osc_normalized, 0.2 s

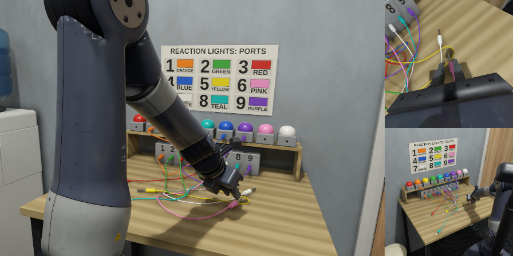R 483 -146 864, 60 -32 -73, -47 -88 0, 22. Base. Camera -175 -219 1175, 94 28 -20, 29 -96 3

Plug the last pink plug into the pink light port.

[-0.004, -0.003, -0.060, 0.000, 0.000, -0.014, 0.66, 0.000, 0.000, 0.000]
